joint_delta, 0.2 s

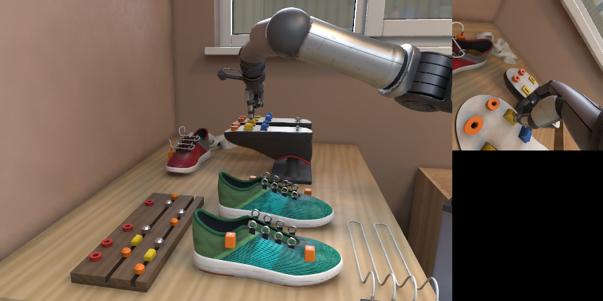R joints 116 36 -95 93 54 -45 26, 29 -659 183, 1 0 -100, -83 -56 -1, 12, tips 12 21 106, 13 54 105, 6 37 63, -8 34 55. Torso joints 742. Base. Camera 855 112 382, -66 -70 -27, -73 68 0

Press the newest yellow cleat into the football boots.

R505426473531497471473505t500497499i500502500m500500500r501500500 T501 B500500500
